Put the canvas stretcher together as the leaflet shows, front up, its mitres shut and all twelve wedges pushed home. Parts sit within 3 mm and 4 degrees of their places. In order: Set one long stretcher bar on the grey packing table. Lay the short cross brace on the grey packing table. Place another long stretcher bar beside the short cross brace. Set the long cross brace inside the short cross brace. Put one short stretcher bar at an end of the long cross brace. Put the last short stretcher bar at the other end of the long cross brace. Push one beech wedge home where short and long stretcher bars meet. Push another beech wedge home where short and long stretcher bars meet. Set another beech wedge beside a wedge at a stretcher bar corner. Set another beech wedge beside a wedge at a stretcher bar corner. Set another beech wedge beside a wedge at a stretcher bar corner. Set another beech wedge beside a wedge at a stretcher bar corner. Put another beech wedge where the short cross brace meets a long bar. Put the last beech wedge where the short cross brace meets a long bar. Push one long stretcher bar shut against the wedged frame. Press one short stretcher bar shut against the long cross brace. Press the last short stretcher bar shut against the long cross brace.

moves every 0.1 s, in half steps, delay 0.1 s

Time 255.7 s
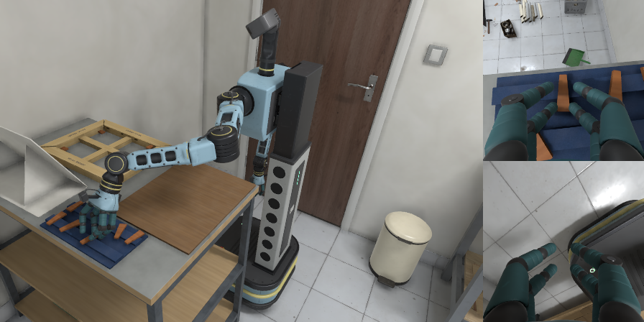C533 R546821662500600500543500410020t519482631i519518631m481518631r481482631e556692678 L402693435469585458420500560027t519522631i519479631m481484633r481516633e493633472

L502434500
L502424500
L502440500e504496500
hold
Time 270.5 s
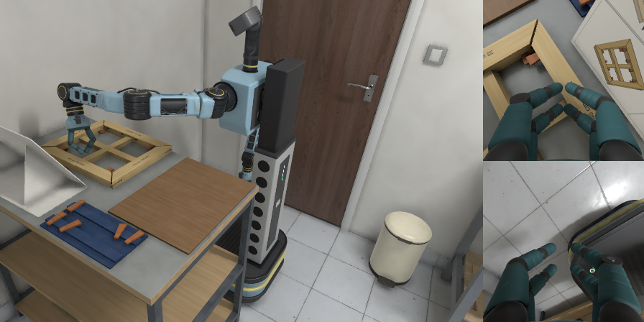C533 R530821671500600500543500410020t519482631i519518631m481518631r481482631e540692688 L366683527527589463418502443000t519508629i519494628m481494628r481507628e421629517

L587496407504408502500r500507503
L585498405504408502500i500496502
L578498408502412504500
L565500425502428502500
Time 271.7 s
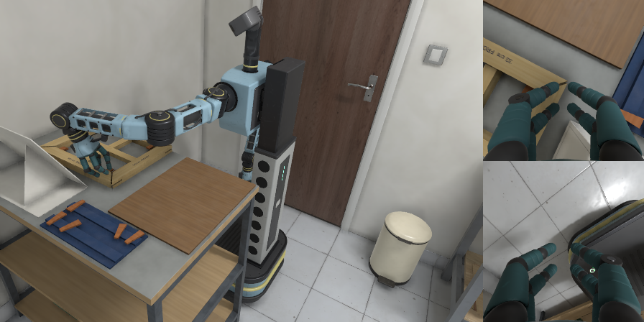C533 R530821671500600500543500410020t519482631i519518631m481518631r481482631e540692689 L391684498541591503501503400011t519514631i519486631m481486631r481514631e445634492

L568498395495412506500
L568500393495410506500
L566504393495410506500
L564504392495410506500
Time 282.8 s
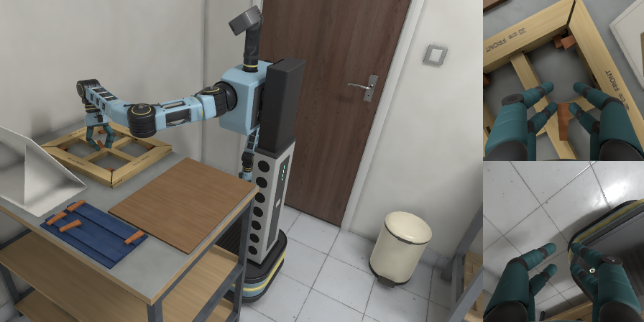C533 R530821671500600500543500410020t519482631i519518631m481518631r481482631e540692688 L372684548516594470410502457027t519522631i519478631m481483633r481516633e422638516

L438504628502582502500
L440506626502582502500
L440508624500580502500
L441514620500578504500
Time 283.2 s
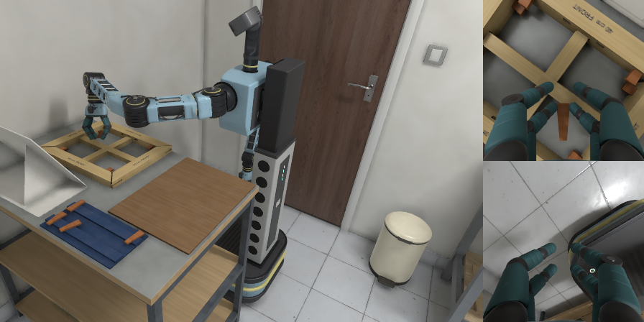C533 R530821671500600500543500410020t519482631i519518631m481518631r481482631e540692689 L361686569502594466400502502027t519522631i519478631m481483633r481516633e415638534

L446522611500572504500
L461532578502552504500
L479538542
L493530513
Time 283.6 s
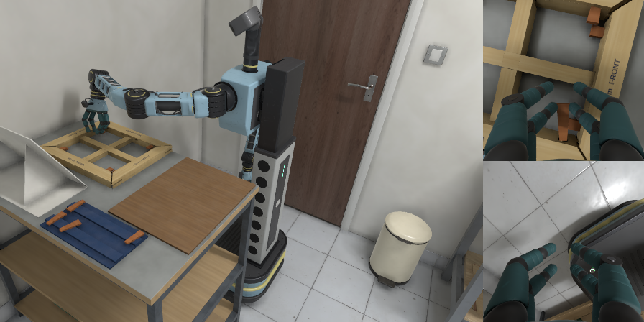C533 R530821671500600500543500410020t519482631i519518631m481518631r481482631e540692689 L354690584490594467406502534027t519522631i519478631m481483633r481516633e413639547

L498516500502504502500
hold
hold
L502500498
hold
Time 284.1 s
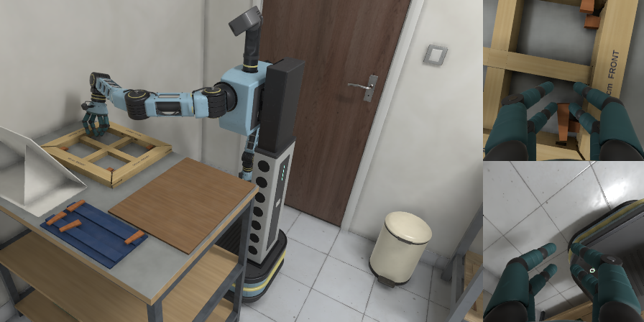C533 R530821671500600500543500410020t519482631i519518631m481518631r481482631e540692689 L353692584489594468407501536027t519522631i519478631m481483633r481516633e413640547

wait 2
L502498496
hold
L502500496
hold
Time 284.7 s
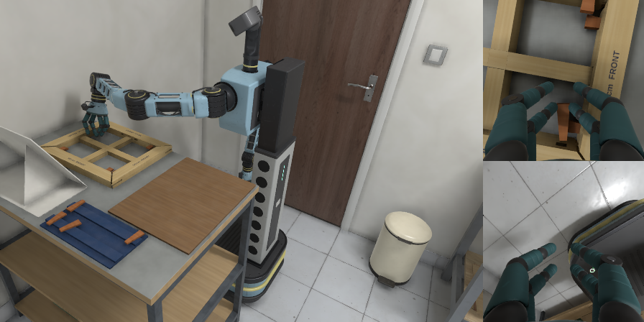C533 R530821671500600500543500410020t519482631i519518631m481518631r481482631e540692689 L353692584489594468407501535027t519522631i519478631m481483633r481516633e413640547

hold
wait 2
Le500482500
Le498466502
Le496458504
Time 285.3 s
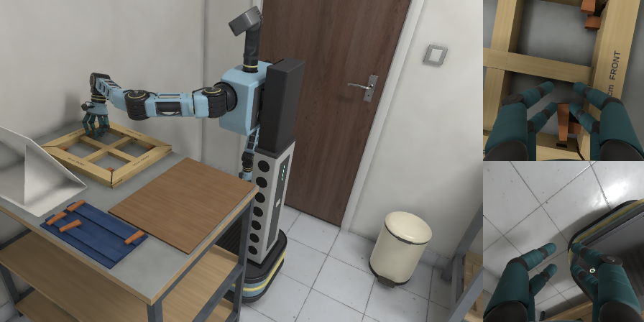C533 R530821671500600500543500410020t519482631i519518631m481518631r481482631e540692689 L354693584489594468407501535027t519522631i519478631m481483633r481516633e413640547

Le501456506
Le501454510
Le503454510
hold
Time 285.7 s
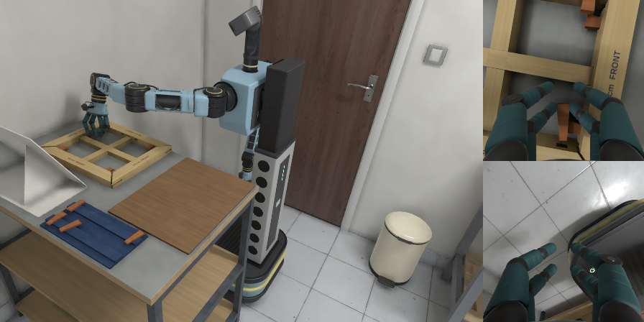C533 R530821671500600500543500410020t519482631i519518631m481518631r481482631e540692689 L353693584489594468407501536027t519522631i519478631m481483633r481516633e413631547

hold
hold
hold
hold
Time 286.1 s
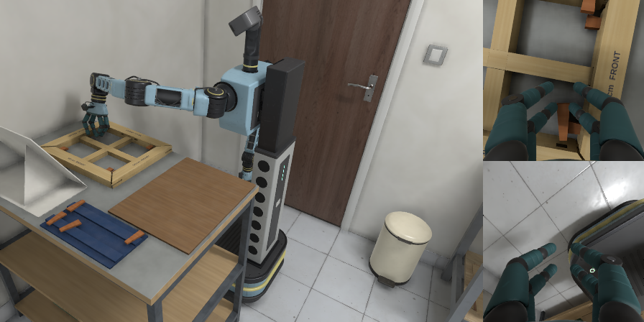C533 R530821671500600500543500410020t519482631i519518631m481518631r481482631e540692689 L353693584489594468407501535027t519522631i519478631m481483633r481516633e413629548

L504496500
L506494501
hold
L504496500
L506498505
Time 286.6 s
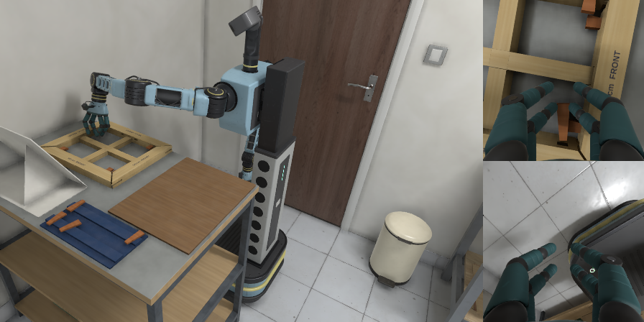C533 R530821671500600500543500410020t519482631i519518631m481518631r481482631e540692689 L354692584489594468407501536027t519522631i519478631m481483633r481516633e413628547

L507498511
L510498515
L510498515
hold
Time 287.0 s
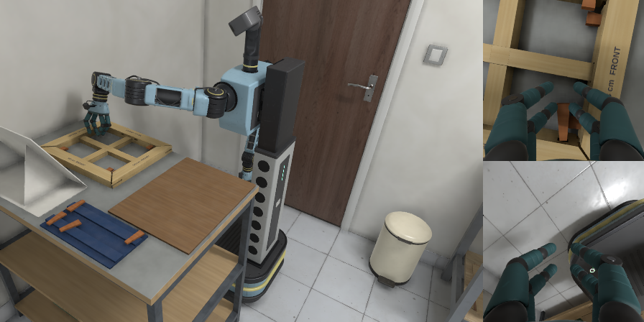C533 R530821671500600500543500410020t519482631i519518631m481518631r481482631e540692689 L355692586489594468406501535027t519522631i519478631m481484633r481516633e413628549

hold
hold
hold
L499500494500502502500
L495500489498504504500
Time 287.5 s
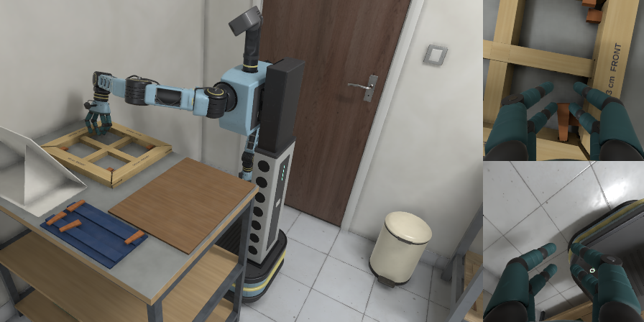C533 R530821671500600500543500410020t519482631i519518631m481518631r481482631e540692689 L355692587488594468407501536027t519522631i519478631m481484633r481516633e413628549

hold
hold
L500498496500502500500
hold
